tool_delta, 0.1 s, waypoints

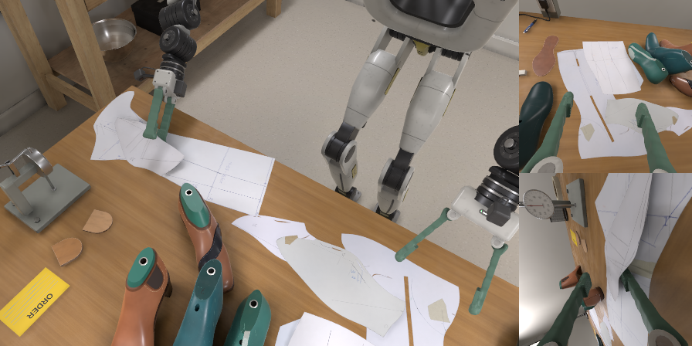R -266 840 781, -21 50 -84, 12 87 48, 59. L 301 712 329, -46 74 -50, -73 0 68, 124. Camera 886, 0 79 62, 100 0 0

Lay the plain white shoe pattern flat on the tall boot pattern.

R500499493489500500504 L500500500
